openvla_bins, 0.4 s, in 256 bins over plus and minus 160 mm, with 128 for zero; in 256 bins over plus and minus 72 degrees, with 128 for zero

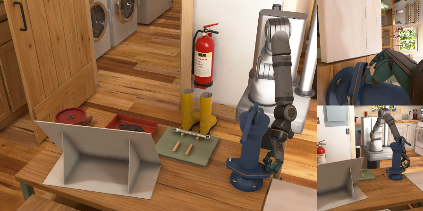R 387 231 1419, -50 76 41, 10 53 -84, 7, tips 14 25 91, 15 53 92, 5 36 62. Base. Camera 1035, -2 -85 -53

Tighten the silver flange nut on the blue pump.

128 129 128 128 122 127 4 129 132 127 129 126 126 128 128 126 128 128 128
